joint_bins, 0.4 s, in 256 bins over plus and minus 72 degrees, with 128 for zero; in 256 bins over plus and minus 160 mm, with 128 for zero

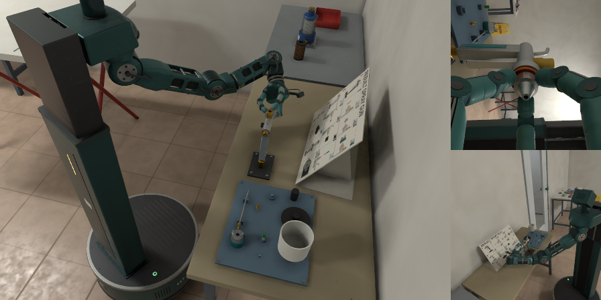R joints 20 56 50 -61 -112 123, 429 -340 970, -86 -50 1, -26 46 85, 23, tips 0 -20 152, 17 10 153, -17 10 153. Torso joints 517. Base. Camera -395 -894 1735, 52 49 -70, 70 -72 2

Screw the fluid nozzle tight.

128 126 130 124 132 134 9 128 131 126 123 126 125 132 125 125 128 128 128 128
